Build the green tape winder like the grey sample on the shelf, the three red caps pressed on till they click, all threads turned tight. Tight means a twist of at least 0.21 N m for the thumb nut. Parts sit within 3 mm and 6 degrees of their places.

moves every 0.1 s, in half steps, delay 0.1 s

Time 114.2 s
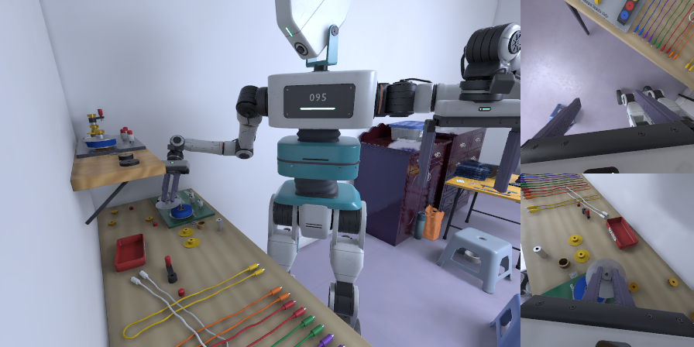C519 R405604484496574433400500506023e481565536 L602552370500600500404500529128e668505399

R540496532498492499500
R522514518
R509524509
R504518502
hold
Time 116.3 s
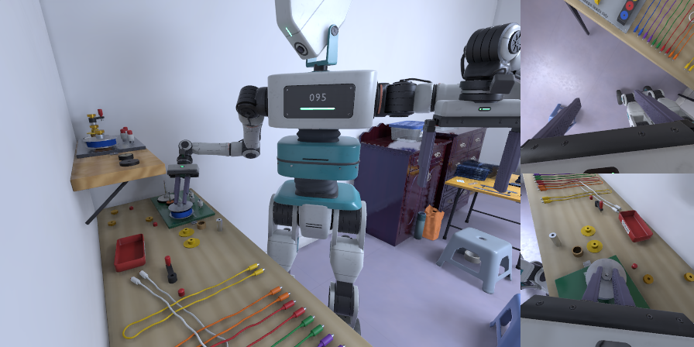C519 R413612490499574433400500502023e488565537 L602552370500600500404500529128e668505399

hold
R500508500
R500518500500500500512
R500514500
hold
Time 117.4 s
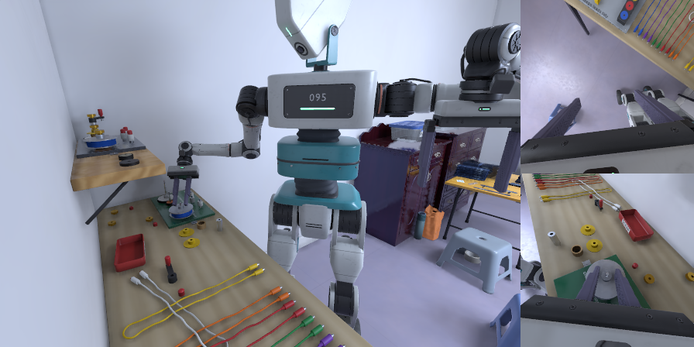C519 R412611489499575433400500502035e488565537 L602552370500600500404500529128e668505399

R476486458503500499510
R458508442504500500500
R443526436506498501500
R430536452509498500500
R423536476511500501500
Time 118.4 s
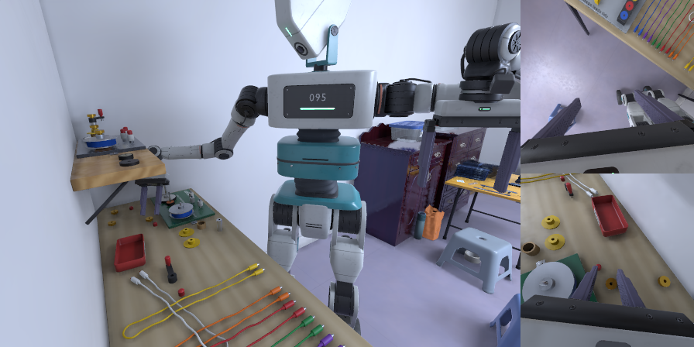C519 R381619484500582443400501501045e456561528 L602552370500600500404500529128e668505399

R486514527
R494510511
hold
hold
R500512491
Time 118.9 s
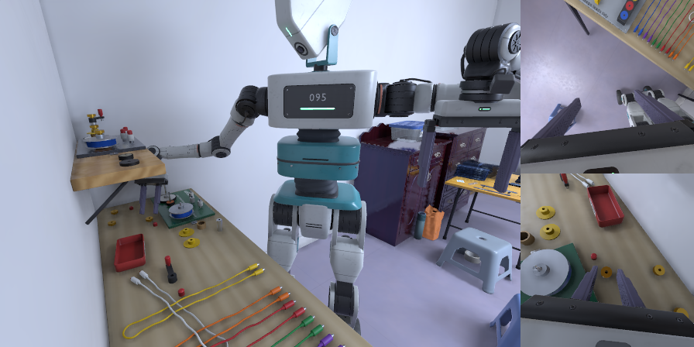C519 R379621487499583444400500501045e455560528 L602552370500600500404500529128e668505399

R500522482
R501524485
R499520493
hold
R500502500
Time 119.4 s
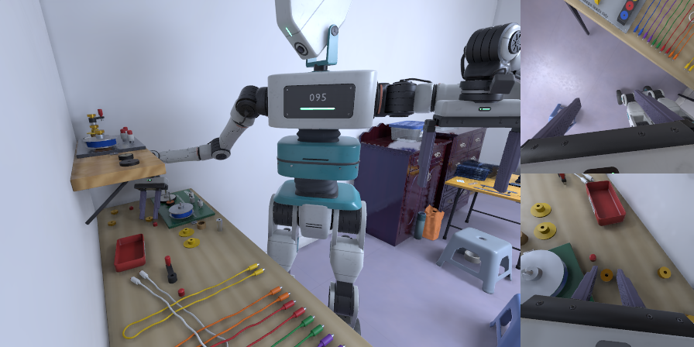C519 R379626484499583444400500501045e454562526 L602552370500600500404500529128e668505399

R500500500500500500475
hold
hold
hold
hold
hold
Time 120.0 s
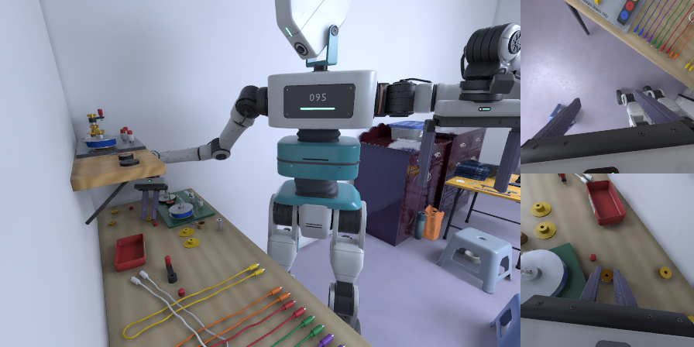C519 R379626484499583444400500501029e454562526 L602552370500600500404500529128e668505399

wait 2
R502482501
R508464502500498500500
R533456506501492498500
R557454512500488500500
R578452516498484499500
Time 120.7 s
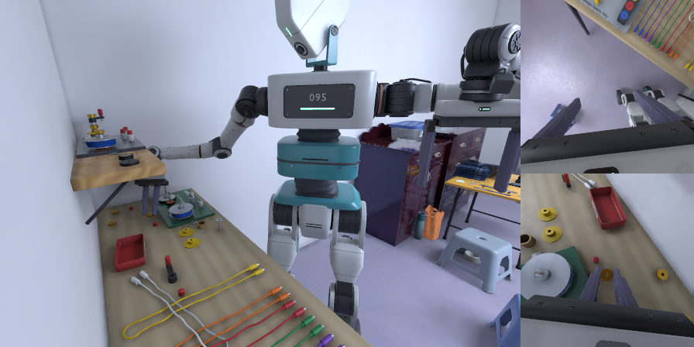C519 R384619485501583445400500497028e460561531 L602552370500600500404500529128e668505399

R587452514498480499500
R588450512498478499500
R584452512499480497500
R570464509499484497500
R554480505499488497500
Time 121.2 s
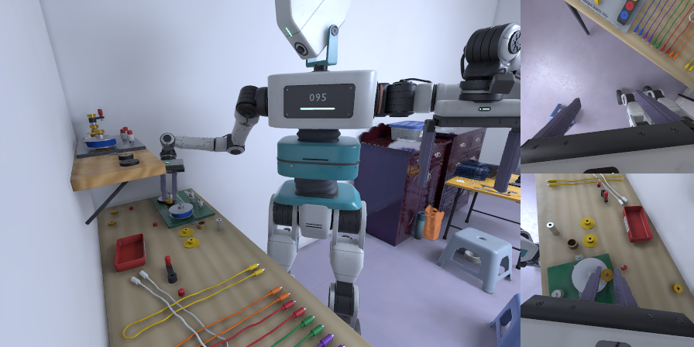C519 R405607489510583446402500482029e472559539 L602552370500600500404500529128e668505399

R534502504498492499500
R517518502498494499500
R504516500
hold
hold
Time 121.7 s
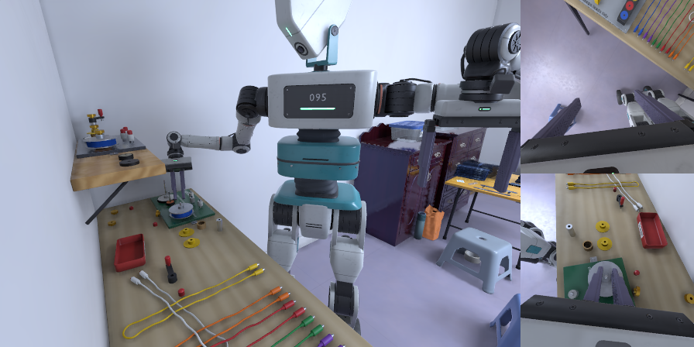C519 R413607490514583446403500475020e477559540 L602552370500600500404500529128e668505399

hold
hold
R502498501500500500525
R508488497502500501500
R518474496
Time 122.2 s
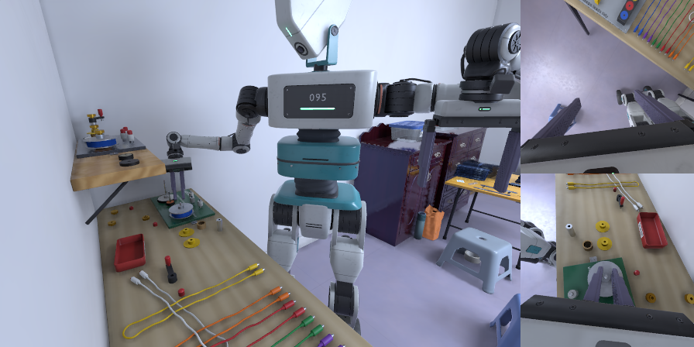C519 R413606490514583446403500475020e477559540 L602552370500600500404500529128e668505399

R531454492504500502500
R542438488506500501500
R548430486506500501500
R549428487506500501500
R545434487506500501500
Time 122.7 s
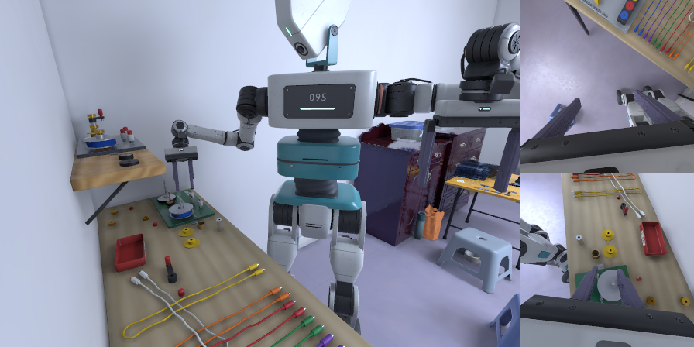C519 R422593488512586450403500475045e482556544 L602552370500600500404500529128e668505399

R538446488504500500500
R527462491503498499500
R518476496
R508490497501500498500
R503498499
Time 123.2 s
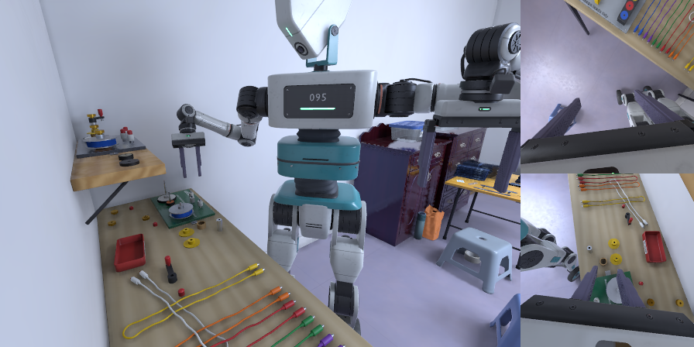C519 R431580485512588454403500475045e484552547 L602552370500600500404500529128e668505399

hold
hold
R498480499
R495456497
R485430494497504501500
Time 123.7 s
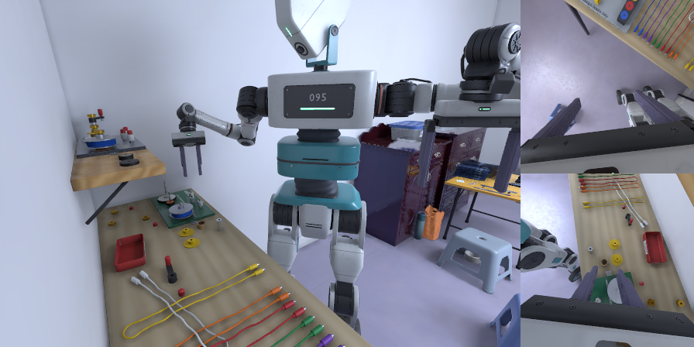C519 R431578485512588454403500475045e483551547 L602552370500600500404500529128e668505399

R472414490497508501500
R452418484496514500500
R434438479494520499500
R421474479490528497500
R417510482489532499500
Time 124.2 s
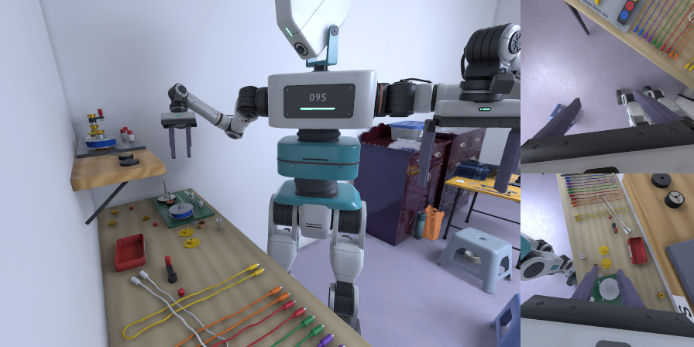C519 R419558481506586450401500488045e467542548 L602552370500600500404500529128e668505399

R421542491488534501500
R427566498487536502500
R434584506489538503500e534560477
R440594512489536503500e536580460
R446600513489536503500e541578456
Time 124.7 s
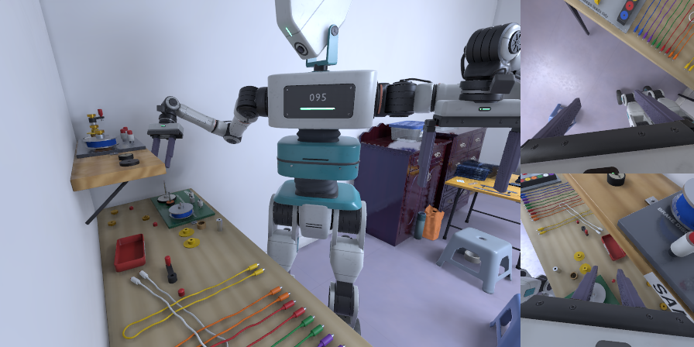C519 R399573480488580441402500521045e471555542 L602552370500600500404500529128e668505399

R450600514491536504500
R451600517493536505500
R449598516493536505500
R444594516495536504500
R438588515495538504500
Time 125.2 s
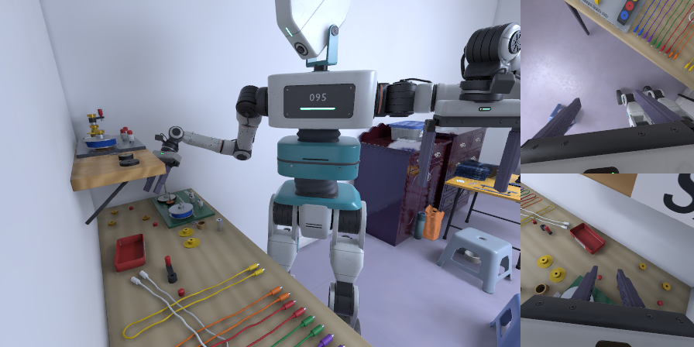C519 R386597484468574441413501549045e479567533 L602552370500600500404500529128e668505399

R429578511496538503500
R419564505499538502500
R405546496502538501500
R396528487502536501500
R402514481503530499500
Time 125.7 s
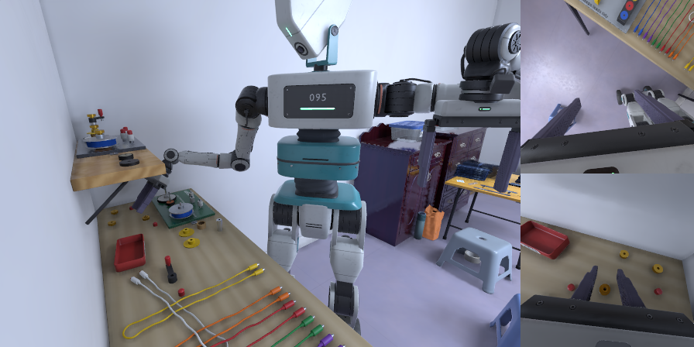C519 R362618485447572456437501578045e471576518 L602552370500600500404500529128e668505399

R414504478504524497500
R441506483504516497500
R467510490503510499500
R486508497
hold
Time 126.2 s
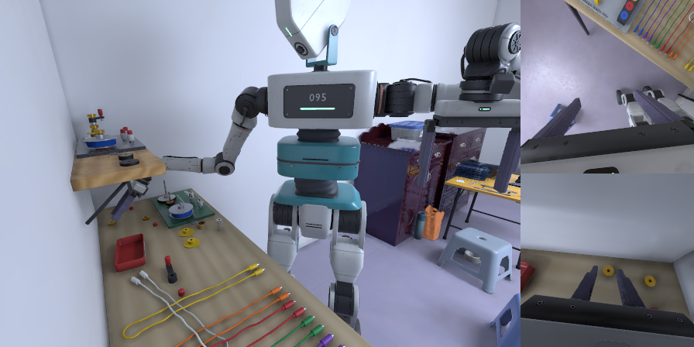C519 R346620481442574466451501587045e460575510 L602552370500600500404500529128e668505399

R500500500
hold
R498502499
R487512495
R477520492
R481522493
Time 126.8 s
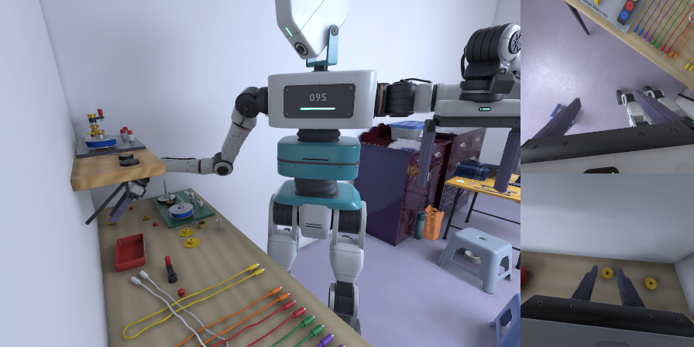C519 R343623480442574467451500587045e457575508 L602552370500600500404500529128e668505399

R493520496
R498512499
hold
hold
R500500500500500500475
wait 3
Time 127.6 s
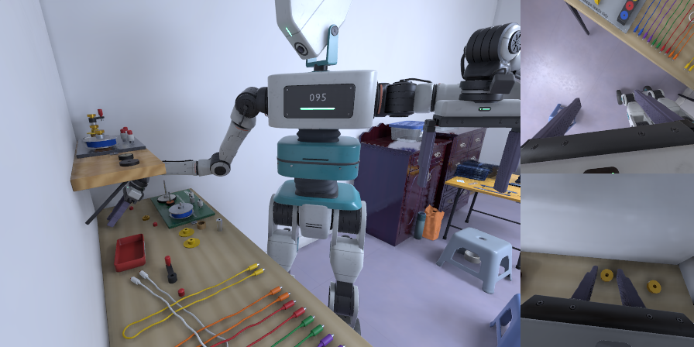C519 R341626479442574467451500587045e456575507 L602552370500600500404500529128e668505399

hold
hold
hold
hold
R504484500500498500500
R514470503500494500500
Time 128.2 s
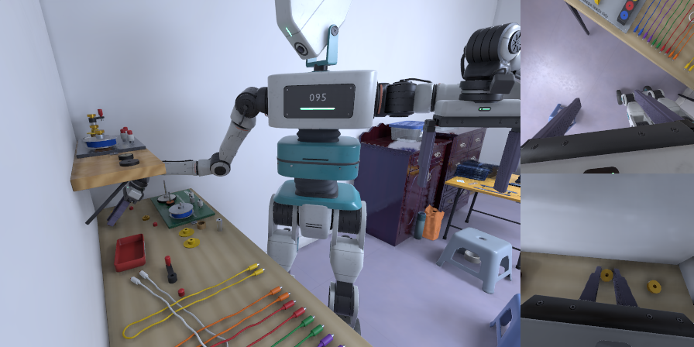C519 R342625479442574467450500587029e456575508 L602552370500600500404500529128e668505399

R544468507500486500500e528498537
R574474509500476500500
R595478513500468500500
R605482514500464500500
R609482516498464499500
